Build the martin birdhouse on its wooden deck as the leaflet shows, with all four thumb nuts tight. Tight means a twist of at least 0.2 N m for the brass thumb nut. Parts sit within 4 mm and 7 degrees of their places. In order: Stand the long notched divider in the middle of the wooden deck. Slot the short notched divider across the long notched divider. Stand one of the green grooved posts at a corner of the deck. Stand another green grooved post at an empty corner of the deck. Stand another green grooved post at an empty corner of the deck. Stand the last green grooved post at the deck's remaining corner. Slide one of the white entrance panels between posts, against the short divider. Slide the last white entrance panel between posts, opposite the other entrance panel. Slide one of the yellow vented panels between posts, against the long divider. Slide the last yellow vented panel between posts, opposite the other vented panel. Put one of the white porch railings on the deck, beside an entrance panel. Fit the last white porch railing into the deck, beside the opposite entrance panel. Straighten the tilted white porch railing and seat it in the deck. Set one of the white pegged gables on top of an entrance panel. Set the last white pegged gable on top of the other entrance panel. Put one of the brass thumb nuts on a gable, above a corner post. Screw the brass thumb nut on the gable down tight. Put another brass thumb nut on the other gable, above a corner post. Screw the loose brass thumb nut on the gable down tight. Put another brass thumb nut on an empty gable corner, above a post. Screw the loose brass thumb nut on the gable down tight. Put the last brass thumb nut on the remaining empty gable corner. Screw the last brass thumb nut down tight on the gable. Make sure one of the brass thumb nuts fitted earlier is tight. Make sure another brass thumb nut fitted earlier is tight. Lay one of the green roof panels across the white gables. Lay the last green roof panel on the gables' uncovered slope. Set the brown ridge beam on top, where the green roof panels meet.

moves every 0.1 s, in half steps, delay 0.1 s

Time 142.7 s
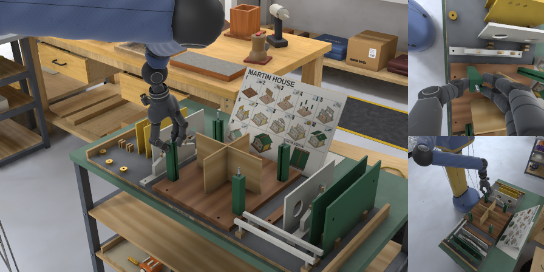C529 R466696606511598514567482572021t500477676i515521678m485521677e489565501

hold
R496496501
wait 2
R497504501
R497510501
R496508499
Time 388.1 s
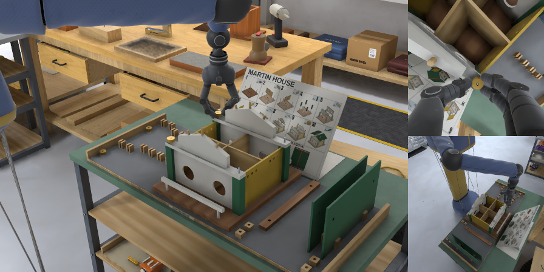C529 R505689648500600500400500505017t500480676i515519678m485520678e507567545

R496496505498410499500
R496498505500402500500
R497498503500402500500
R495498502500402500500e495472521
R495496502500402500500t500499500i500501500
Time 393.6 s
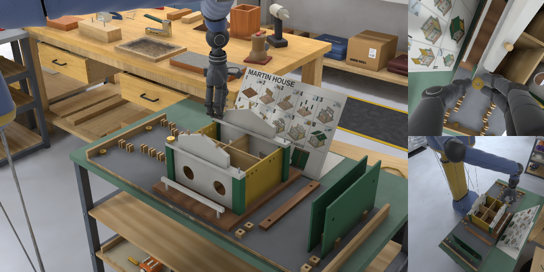C529 R505689649501600500447500415016t500481676i515519678m485521678e505557550

R497496497500598500500t500512495i500492497m500488496
R497496497500598500500t500513495i500491497m500487496
R497494497500596500500t500509497i500494498m500491497e501528490
R497496497500596500500t500502499i500499499m500498499
R497494497500588500500t500499500i500502500m500502500
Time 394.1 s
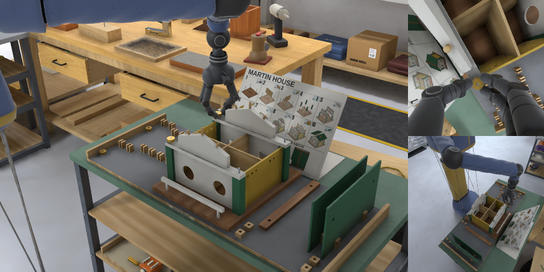C529 R505689648500600500400500492014t500482676i515517677m485519678e507565546

R496494499500522500500t500498500i500503500m500503500
R497496503498444499500t500497500i500504500m500503500
R496496505498408499500e495472521
R496498505500402500500
R497498503500402500500t500498500
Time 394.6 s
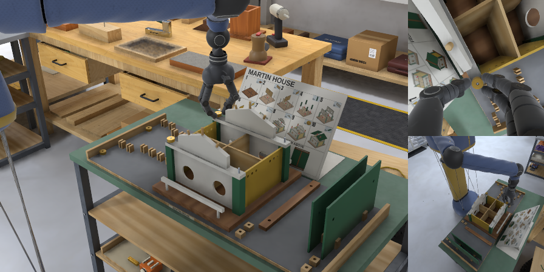C529 R505689649500600499412500453022t500478676i515522677m485523678e506562548

R495498502500404500500e495472521
R495496502500404500500i500501501
R495496502500402500500t500499501
R495498502500422500500t500504501i500496501m500495500
R496496501500456500500i500495500
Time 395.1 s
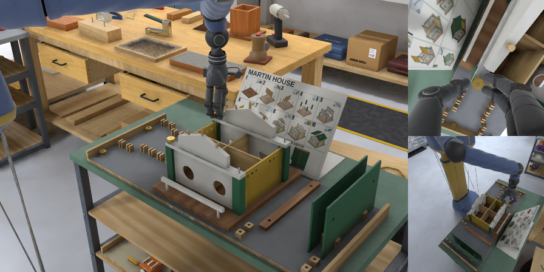C529 R505689650501600499479499402023t500477677i515523678m485523678e505554552

R496496499500482500500t500505500i500495500m500495500
Rt500502499i500498499m500499499
Rt500506497i500495498m500496498
Rt500511495i500492497m500492497
Rt500512495i500491497m500491497
R497496501i500491496m500490496
R497496501500506500500t500513495i500489496m500489496
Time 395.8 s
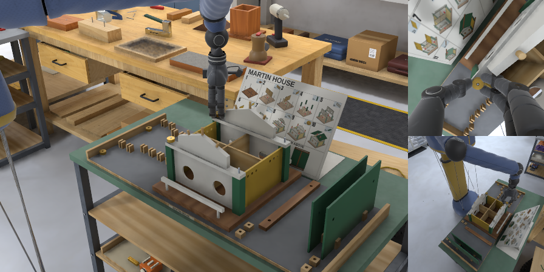C529 R505689650501600499487499401014t500482676i515518678m485519678e505553552

R498496499500542500500e503514499
R500494500501582498500i500490497
R499494497501596498500
R499494497500598500500
R499494497500598500500e502534488
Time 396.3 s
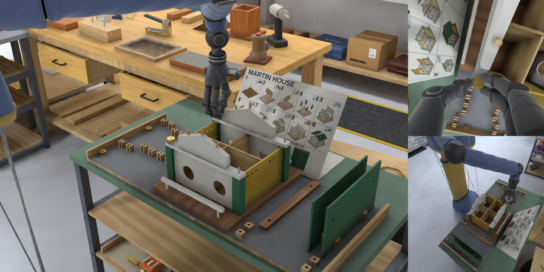C529 R505689649500600499433500425013t500482676i515518678m485519678e506560549

R497494497501596498500
R497494497501596498500t500506497i500495498m500494498
R497494497500596500500t500501500i500501500m500500501e501530492
R497494497500564500500t500499500i500502500m500502500
R498496499500490500500t500498500i500503500m500503500
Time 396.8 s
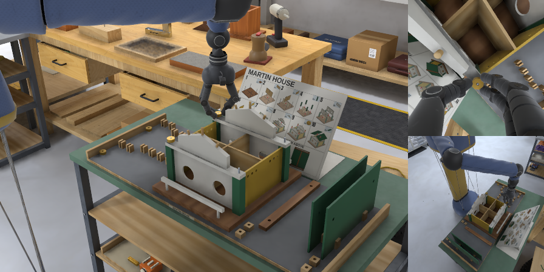C529 R505689648500600500400500506016t500481676i515519678m485520678e507567545

R497496503500428500500t500497500i500503500m500503499
R496496505500404500500
R495498502500402500500m500501500e496472522
R497498503500402500500t500498500i500501500
R495498502500402500500t500498500
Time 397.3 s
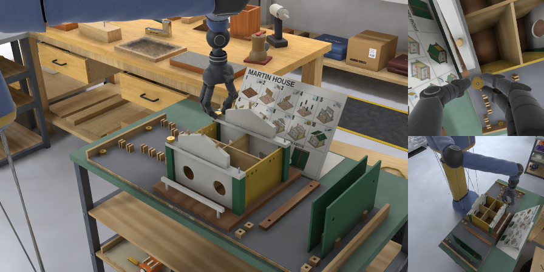C529 R505689649500600499420500440022t500478676i515522678m485523678e506560549

R495496502500402500500t500498500
R496496501500406500500t500503500i500496500m500497500e493472519
R496496501500436500500t500505500i500495500m500496500
R496498501500474500500i500495500m500496500
R497496501500528500500t500501500i500499500m500499500
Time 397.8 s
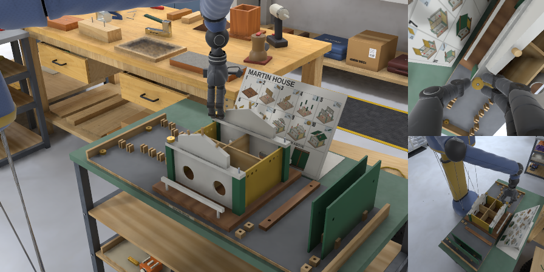C529 R505689650501600499484499401018t500480677i515520678m485521678e505553552

R500496500501576498500t500504498i500496498m500497499
R501498498501596498500t500509496i500492497m500492497e504536489
R499496497500598500500t500512495i500490496m500490496
R497494497500596500500m500490496
R497496497500596500500t500512496i500490497m500489497
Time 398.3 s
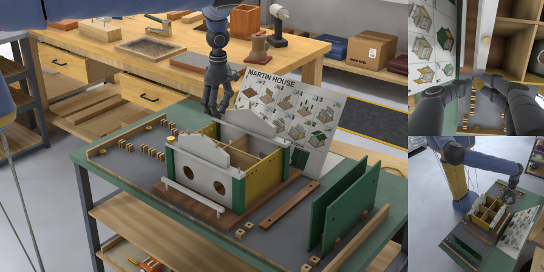C529 R506689649500600499422500438014t500482675i515517677m485520677e506562548

R497494497500596500500t500507498i500495499m500494499e501530490
R497494497501596498500t500501500i500500501m500499500
R496496499501572498500t500499500i500502500m500502500
R496496501500498500500t500497499i500503499m500503499
R497496503498432499500i500503499e496480518
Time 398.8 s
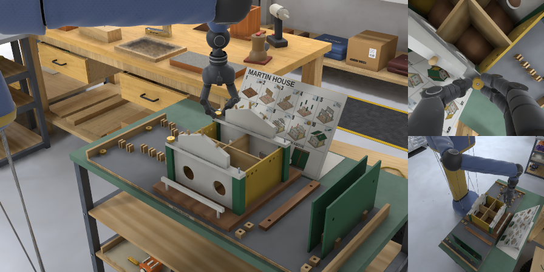C529 R505689648500600500400500501017t500480676i515519678m485521678e507567545

R496496505498406499500m500502500
R496498505500402500500
R497498503500402500500m500499500e496474518
R495498502500402500500m500499500
R495496502500402500500
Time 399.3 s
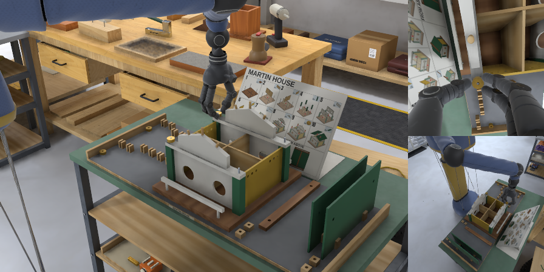C529 R505689649501600499432500427021t500479675i515521677m485523678e506559550

R496496501500404500500t500499502i500501501m500499501e496470518
R496496501500432500500t500502502m500496501
R496498501500466500500m500496500
R496498501500488500500t500501500i500499500m500499500
R497496501t500505498i500494499m500496499
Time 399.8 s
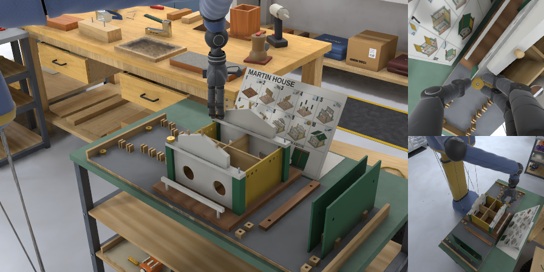C529 R505689650501600499487499401019t500480677i515523678m485520679e505553552

R497496501500500500500t500509496i500491497m500492497
Rt500506497i500494498m500494497
R497496501500502500500t500506497i500495498m500494497
R498496499500536500500t500507497i500494498m500492497
R499494497500576500500
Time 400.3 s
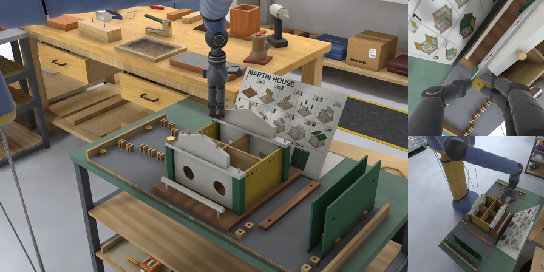C529 R505689650501600499483499401015t500482675i515519677m485520678e505555552

R501494498501594498500t500508497i500493498e504534489
R499494497501598498500t500510496i500492497m500491497
R499494497500598500500t500512495i500491497m500489496
R499494497500596500500e501534490
R497494497500596500500t500507497i500495498m500494498
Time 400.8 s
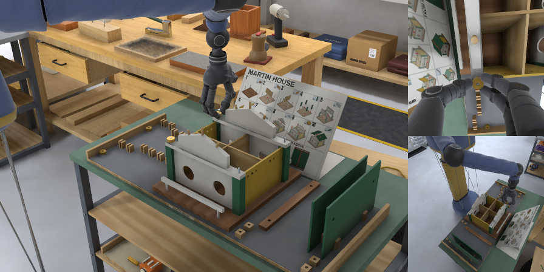C529 R506689649500600500412500452014t500482675i515518677m485519678e506563547

R495494496500596500500t500501500i500499500m500499500
R497492497500576500500t500498500i500501500m500501500e500522494
R496494499500506500500t500498500i500503500m500503500e499498508
R497496503500436500500t500498500i500503500
R496496505500406500500
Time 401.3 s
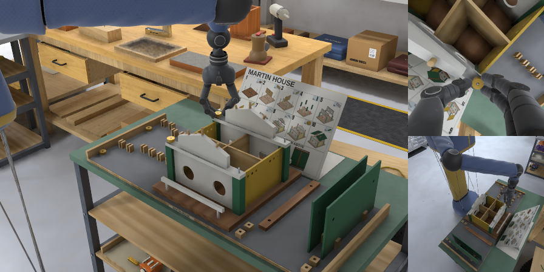C529 R505689648500600500400500495019t500479676i515520677m485521678e506565546

R497498503500402500500i500501500
R497498503500402500500e495470521
R495498502500402500500t500498500
R495496502501402498500i500501500
R494498500500404500500t500501500m500499500
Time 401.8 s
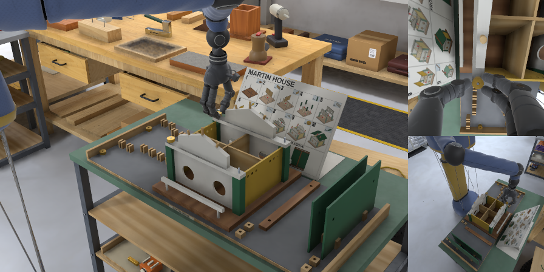C529 R505689649501600499453500412022t500477676i515522678m485522678e505557551

R495496502500428500500t500504500m500496500
R497496501500464500500
R498496499500518500500m500496500
R501496498500570500500t500501499i500498499m500498499e504524495
R501498498501594498500t500504498i500495499m500496498
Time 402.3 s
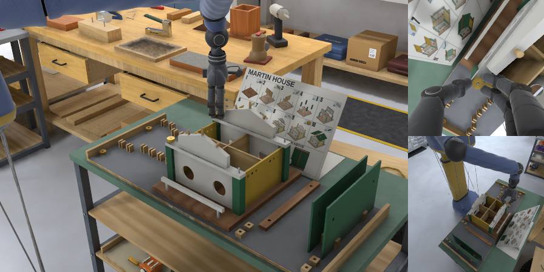C529 R505689650500600499462499408018t500480676i515522677m485520678e505556551

R499498497501598498500t500508496i500493498m500494497
R499496497500596500500t500510496i500493498m500491497
R499496496500596500500t500510496i500493498m500491497e502534488
R498496495500596500500t500507498i500495499m500494498
R495496496500596500500t500501500i500499500m500499500
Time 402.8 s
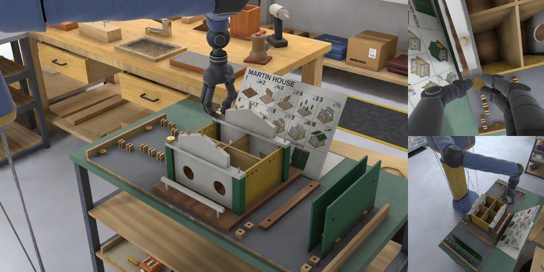C529 R506689649500600500406500467014t500482675i515519677m485519677e506565546

R495496496500582500500t500498500i500502500m500501500
R496496499500514500500t500498500i500503500m500502500e499502504
R497496501498440499500i500502500
R496496505498408499500
R496498505500402500500i500499500
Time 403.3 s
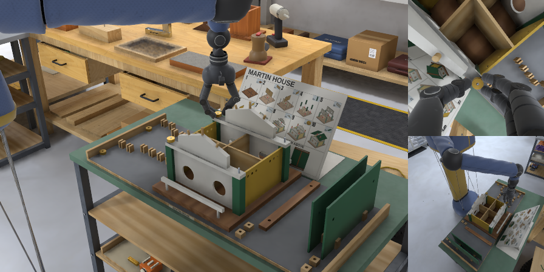C529 R505689649500600499402500478019t500479676i515521677m485522678e506564547

R496496505500402500500e495472515
R495496502500402500500
R495498502500402500500
R495498502502404501500t500498501i500501501e497470516
R496496501500426500500t500502501i500502501m500496501
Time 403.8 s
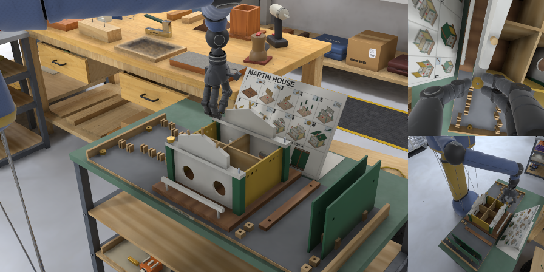C529 R505689650501600499460499408019t500479676i515521677m485522678e505555551

R496496501500460500500
R496498501500484500500t500502500i500498500m500499500
Rt500506497i500494498m500496497
Rt500508496i500492497m500494496
Rt500503498i500496498m500497498
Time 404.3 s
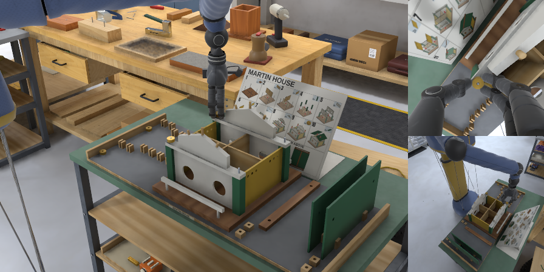C529 R505689650501600499487499401016t500481676i515521678m485520678e505553552

Rt500504498i500496499m500496499
R498494499500526500500t500506498i500495499m500495499
R500494500500568500500
R501496498501592498500t500508497i500493498m500493498
R501496496501598498500t500509497i500492498m500492498
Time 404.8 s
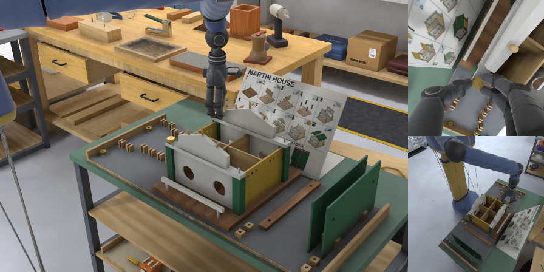C529 R505689650500600499455499411015t500482675i515520678m485519677e506558550

R499494496500598500500t500511496i500491497m500491497e503534491
R498494495500596500500
R498494495500596500500t500508497i500494498m500494498
R498496495500596500500t500502499i500498499m500499499e501530492
R498494495498586499500t500499500i500501500m500501500
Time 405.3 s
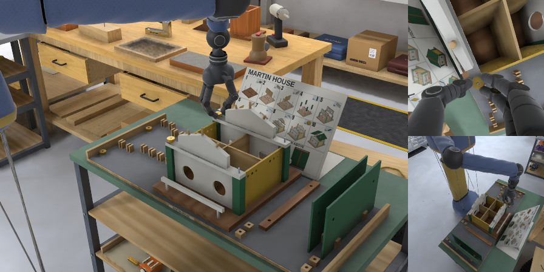C529 R505689649500600500401500483014t500482676i515519677m485518677e507566545

R496494499498522499500t500498500i500503500m500503500
R496496501500446500500t500498500i500503500m500502500
R497496503500410500500
R496498505500402500500i500501500e495472520
R496498505500402500500
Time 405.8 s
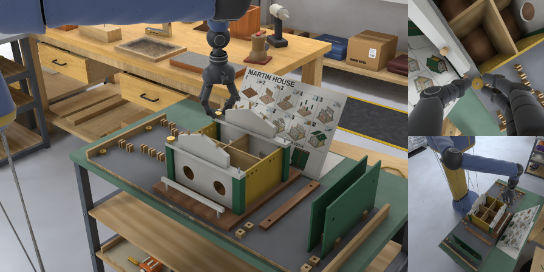C529 R505689649500600499407500463020t500479676i515522678m485522678e506563548

R494496504500402500500
R493498502500402500500e495468521
R495498502500402500500t500498500
R496496501500422500500t500502501i500496501m500496501
R496496501500456500500
